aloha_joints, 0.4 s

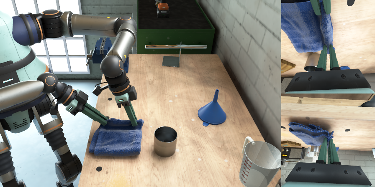R joints 79 -3 -94 92 -139 56 -122, 435 218 49, 45 57 -69, -77 64 2, 7. L joints 89 51 -92 98 72 -90 98, 503 302 48, 19 22 -96, -77 63 -1, 8. Torso joints 336. Camera 1048 -87 652, -64 49 -58, 60 80 0
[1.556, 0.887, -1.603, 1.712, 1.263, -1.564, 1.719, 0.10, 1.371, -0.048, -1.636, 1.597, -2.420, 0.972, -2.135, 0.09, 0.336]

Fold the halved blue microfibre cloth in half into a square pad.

[1.694, 0.836, -1.536, 1.644, 1.367, -1.718, 1.670, 0.07, 1.524, -0.019, -1.523, 1.631, -2.216, 1.044, -2.222, 0.05, 0.338]
